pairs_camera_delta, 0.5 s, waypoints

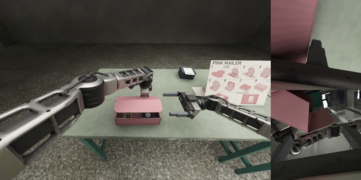R 161 65 451, -100 0 0, 1 67 -75, 110. L 55 42 646, 0 60 80, 0 -80 60, 0. Base. Head 0 43. Camera 529, 0 -73 -68

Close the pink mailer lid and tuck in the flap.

R: position x=-57 y=+0 z=-2 rotation rx=-3.0 ry=+0.0 rz=+0.0 | L: rotation rx=+0.0 ry=-0.4 rz=-0.3 | base forward=+0 left=+0 turn_left=+0.0 | head pan=+0.1 tilt=-0.1
